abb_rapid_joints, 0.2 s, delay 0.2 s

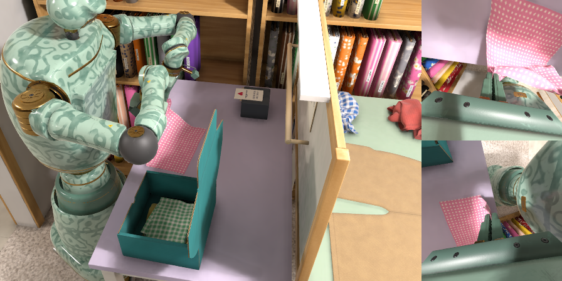R joints 102 21 -89 125 -108 105 162, 299 -37 150, -26 1 -97, -97 1 26, 3. L joints 92 43 -79 133 144 -121 127, 320 150 146, -26 0 -97, -8 -100 2, 3. Torso joints 249. Base. Camera 669 -945 944, -12 74 -66, 99 16 0
T_ROB_R: MoveAbsJ [101.7,20.8,-89.2,125.0,-108.0,104.5,161.5], vmax, fine, tool0;
T_ROB_R: g_MoveTo 3.0;
T_ROB_L: MoveAbsJ [91.8,43.2,-79.3,132.7,143.6,-120.9,127.3], vmax, fine, tool0;
T_ROB_L: g_MoveTo 2.6;
Set_torso [249.1];
Set_base [0.0,0.0,0.0];

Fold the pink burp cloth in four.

T_ROB_R: MoveAbsJ [99.0,20.6,-91.9,125.4,-111.1,102.3,162.8], vmax, fine, tool0;
T_ROB_R: g_MoveTo 5.9;
T_ROB_L: MoveAbsJ [87.7,43.3,-80.3,132.9,138.4,-120.0,126.2], vmax, fine, tool0;
T_ROB_L: g_MoveTo 0.0;
Set_base [-0.1,0.2,0.0];
